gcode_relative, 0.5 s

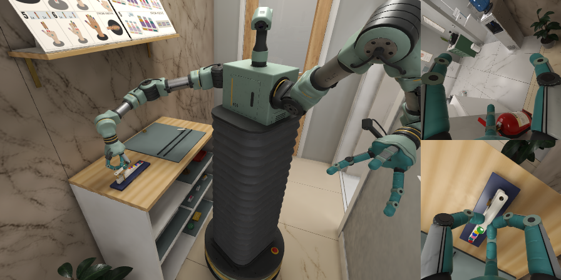R 580 -338 75, -5 13 -99, 47 -87 -14, 10, tips 0 -20 134, 10 7 130, -5 5 131. L 250 524 392, 90 -13 -41, -26 -92 -30, 142, tips 0 82 147, 71 -41 147, -71 -41 147. Base. Camera 761 600 732, -53 -68 -51, -78 63 -1

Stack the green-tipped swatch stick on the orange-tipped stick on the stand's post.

T1 G91 G1 X-2.1 Y-0.1 Z-3.5 A0.4 B0.3 C0.5 S0.0
